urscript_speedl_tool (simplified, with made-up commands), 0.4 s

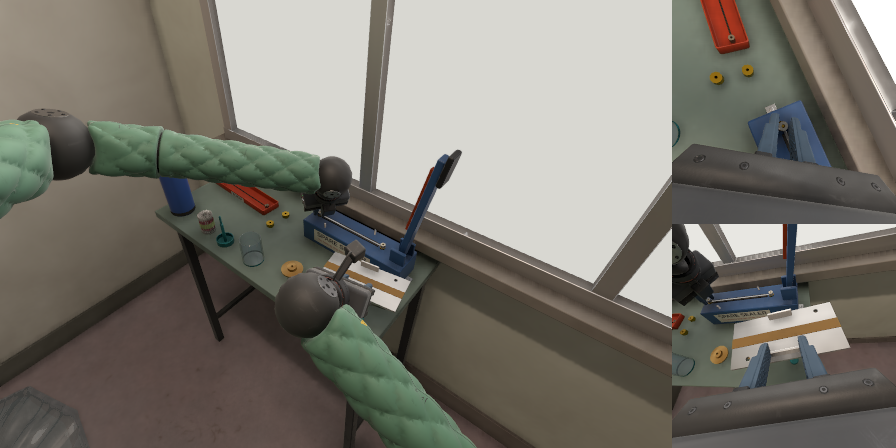R 44 540 455, 38 61 69, 88 0 -48, 39. L -34 614 777, -15 84 52, 96 0 29, 15. Camera 1408, 1 65 76, 100 -1 0

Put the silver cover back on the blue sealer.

right: speedl(in_tool([0.000, 0.000, 0.000, 0.00, 0.00, 0.00]), a=5)
right: rq_move(255)
left: speedl(in_tool([0.006, 0.000, -0.010, 0.00, 0.00, 0.00]), a=5)
left: rq_move(197)
